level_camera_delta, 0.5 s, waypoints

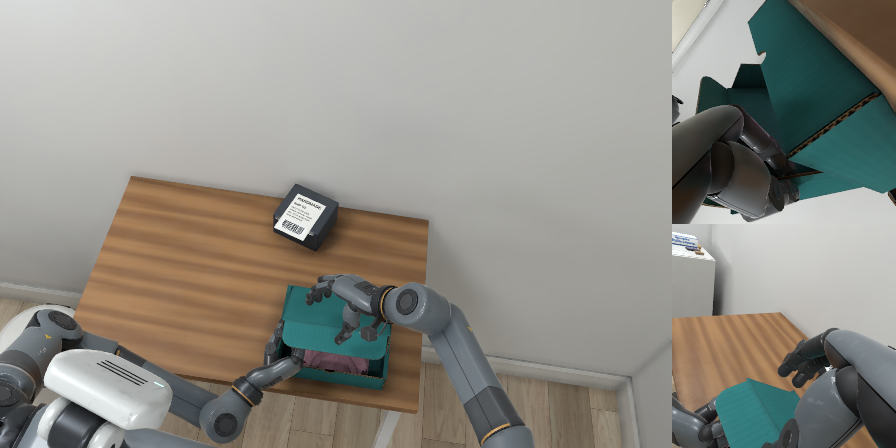R 69 1098 585, -38 92 -9, -52 -13 84, 73, tips 17 2 123, 28 91 125, 6 91 125, -17 92 121. L -7 1214 621, 4 -15 99, -99 14 6, 0, tips 16 -39 123, 24 -52 125, 6 -54 125, -13 -55 119. Base. Camera 1323, 6 81 59, 100 -8 0

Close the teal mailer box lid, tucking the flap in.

R498520510490510499499t500501500i500500500m500500500r500500500 L500500500500500500500t506472487i499516493m500508496r500502499 B500500500
